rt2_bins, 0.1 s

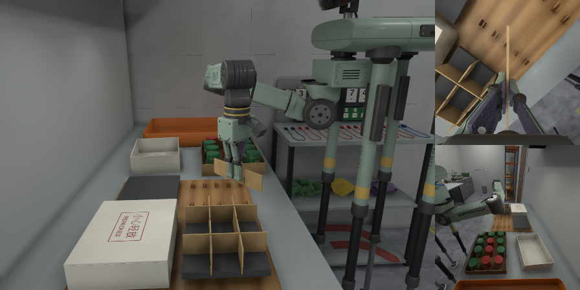R 543 322 134, 0 -1 -100, -76 -65 1, 2. Base. Camera 620 1063 440, -4 -95 -30, -100 4 -1

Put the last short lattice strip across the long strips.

0 131 137 128 128 127 142 255 128 128 128
